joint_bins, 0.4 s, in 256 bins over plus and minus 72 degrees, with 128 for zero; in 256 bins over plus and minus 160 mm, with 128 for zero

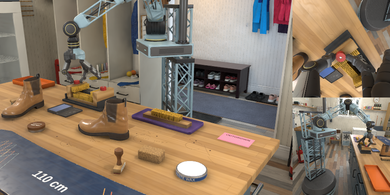R joints -72 57 -59 102 59 58 172, 622 360 119, -1 0 -100, -100 6 1, 29, tips 0 -29 176, 30 124 157, 0 23 179, -30 124 157. Torso joints 635. Base. Camera 648 2029 530, -23 -92 -31, -97 25 -1

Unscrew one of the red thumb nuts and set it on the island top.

129 127 129 128 127 127 123 18 128 140 124 128 120 134 128 113 121 128 120 134 128 128 128 128
